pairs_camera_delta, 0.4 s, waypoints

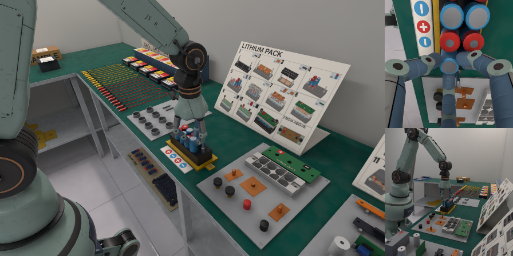R 2 31 671, 5 82 57, 99 -13 10, 21, tips 0 -18 147, 17 9 147, -16 9 147. Base. Camera 490, -5 -82 -57

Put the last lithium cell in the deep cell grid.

position x=+0 y=+0 z=+0 grip=+6 thumb thumb_x=+0 thumb_y=-4 thumb_z=+0 index index_x=+3 index_y=+2 index_z=+0 middle middle_x=-3 middle_y=+2 middle_z=+0 | base forward=+0 left=+0 turn_left=+0.0
